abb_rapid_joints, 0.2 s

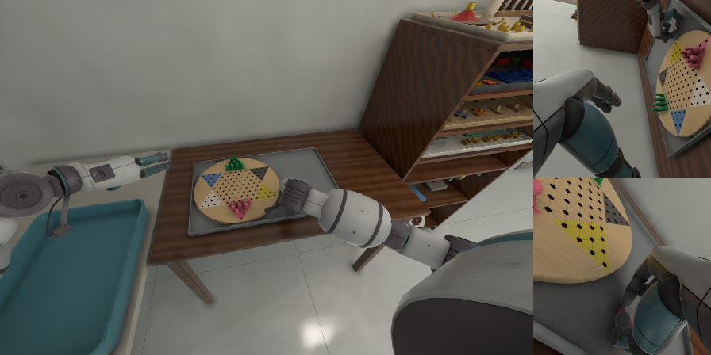R joints 29 47 -29 120 2 -86 50, 589 -354 13, -2 -30 -95, 96 -27 6, 1, tips 25 42 134, 27 72 135, 9 56 79. L joints 63 51 -42 114 80 -40 -67, 730 113 266, 72 -24 -66, 12 97 -22, 119, tips 21 14 152, 30 -130 154, 6 -130 154. Torso joints 482. Base. Camera 187 -35 686, 62 -30 -72, -44 -90 0
T_ROB_R: MoveAbsJ [29.4,46.9,-29.1,120.4,1.8,-86.4,50.0], vmax, fine, tool0;
T_ROB_R: g_MoveTo 0.9;
T_ROB_R: Set_thumb [24.5,42.4,133.5];
T_ROB_R: Set_index [27.1,72.0,135.4];
T_ROB_R: Set_middle [8.9,55.6,78.7];
T_ROB_L: MoveAbsJ [62.7,51.5,-42.4,114.4,79.8,-39.6,-67.2], vmax, fine, tool0;
T_ROB_L: g_MoveTo 119.0;
T_ROB_L: Set_thumb [21.4,13.6,151.9];
T_ROB_L: Set_index [29.9,-129.7,153.6];
T_ROB_L: Set_middle [5.8,-130.2,154.5];
Set_torso [481.8];
Set_base [0.0,0.0,0.0];

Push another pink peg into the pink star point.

T_ROB_R: MoveAbsJ [29.9,48.7,-30.0,120.3,4.7,-83.5,45.7], vmax, fine, tool0;
T_ROB_R: g_MoveTo 7.7;
T_ROB_R: Set_thumb [24.6,37.5,133.5];
T_ROB_R: Set_index [26.0,78.1,135.4];
T_ROB_R: Set_middle [8.9,54.0,86.9];
T_ROB_L: Set_thumb [21.4,13.5,151.9];
T_ROB_L: Set_index [29.9,-129.6,153.6];
T_ROB_L: Set_middle [5.8,-130.1,154.5];
Set_base [0.0,-0.1,0.0];
